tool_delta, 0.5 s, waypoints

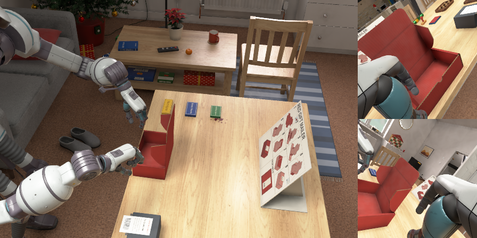R -151 1173 1103, 34 90 27, 71 -43 56, 22, tips 21 28 153, 22 88 155, 9 54 93. L -176 1253 1456, 1 100 -3, -83 3 56, 21, tips 21 -29 153, 22 -87 155, 8 -54 93. Base. Camera 2161, 1 64 76, 100 -2 0

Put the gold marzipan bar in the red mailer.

R498500497501499502500t500501500i500500500m500500500 L497513497497500496501t500499500i500500500m500500500 B500500500
